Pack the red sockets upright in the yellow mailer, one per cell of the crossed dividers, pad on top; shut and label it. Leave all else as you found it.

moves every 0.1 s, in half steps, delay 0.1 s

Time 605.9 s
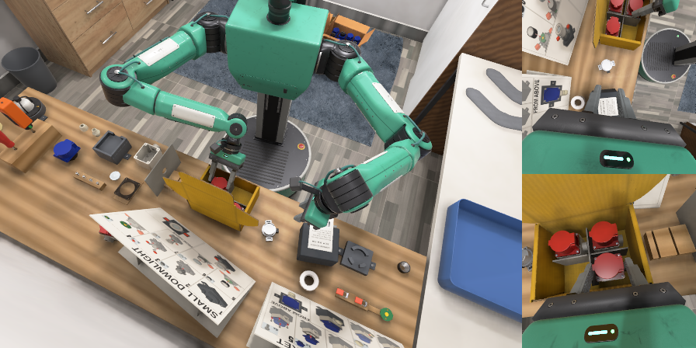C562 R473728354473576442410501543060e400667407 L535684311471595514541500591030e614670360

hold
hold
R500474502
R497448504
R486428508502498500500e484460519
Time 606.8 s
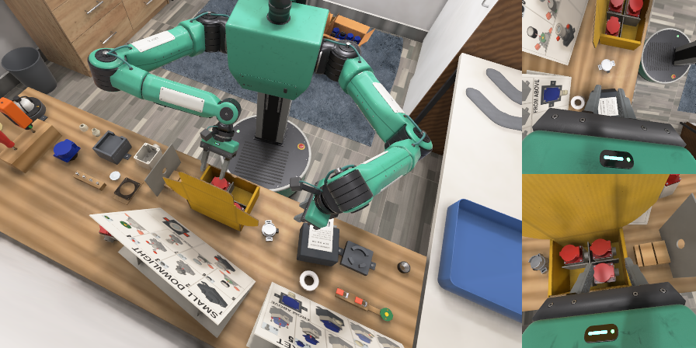C562 R466711356474577441408500540060e393657416 L535684311471595514541500591030e614670360

R408464515500492500503
R407470509500492500500
R406472502500490500503
R405478496500490500500
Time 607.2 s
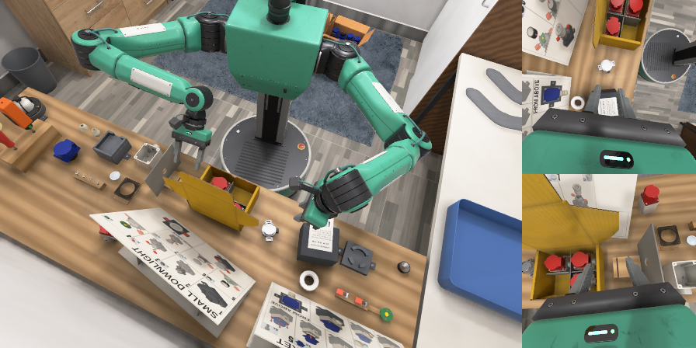C562 R446703359479577439406500534063e377657436 L534684311471595514541500591030e614670360

R404482490500490500500e462512580
R406488482500490500500
R407492474500490500505
R409498466500490500500
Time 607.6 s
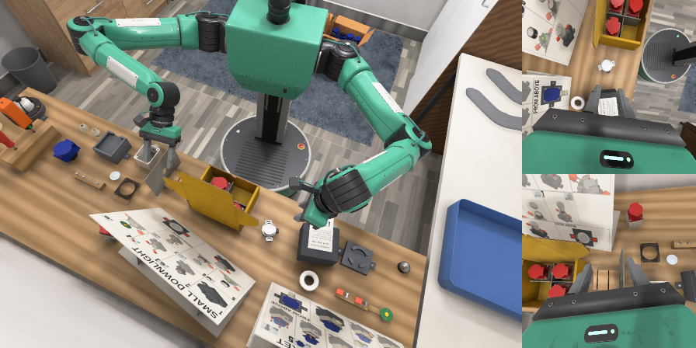C562 R425700356484577438403501526065e367660454 L534684311471595514541500591030e614670360

R412504461500490500500
R417510456500490500500e496510511
R422514449500490502500
R428516441500490502500
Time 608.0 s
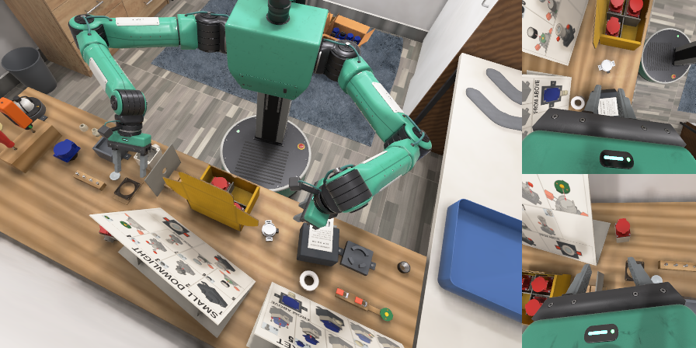C562 R406701347489577437402501518070e364664461 L534684311471595514541500591030e614670360

R435522437500488500500
R442526432498488500500
R450530429498490500500
R470544443500494500500e515514454
